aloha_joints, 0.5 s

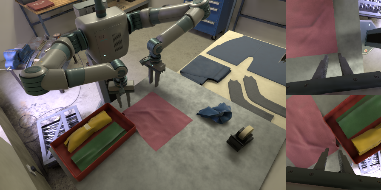R joints 106 36 -104 121 -81 80 116, 501 -140 98, 0 -1 -100, -54 -84 1, 36. L joints 112 31 -110 128 -80 69 13, 456 96 98, 0 -5 -100, -98 -19 1, 36. Torso joints 657. Base. Camera 1130 -391 887, -58 35 -73, 56 83 -5
[1.954, 0.533, -1.921, 2.228, -1.398, 1.212, 0.228, 0.28, 1.845, 0.624, -1.812, 2.115, -1.422, 1.396, 2.018, 0.28, 0.657, 0.000, 0.000, 0.000]

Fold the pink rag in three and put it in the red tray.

[1.957, 0.539, -1.920, 2.182, -1.376, 1.238, 0.173, 0.31, 1.837, 0.621, -1.794, 2.065, -1.417, 1.415, 1.589, 0.32, 0.658, 0.000, 0.000, 0.000]
